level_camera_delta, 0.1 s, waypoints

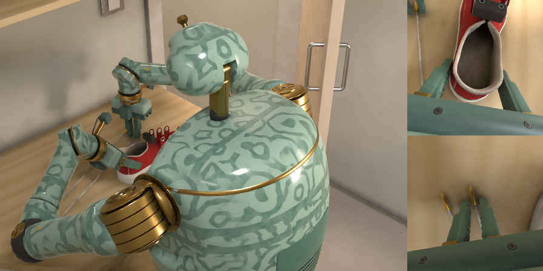R -225 1024 1483, 0 100 0, 91 0 -41, 15. L -221 982 1296, 53 67 53, 70 1 -71, 63. Base. Camera 1041, -1 57 82, 100 1 0

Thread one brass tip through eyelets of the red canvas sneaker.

R500506498500499500500 L500500500500500500490 B500500500
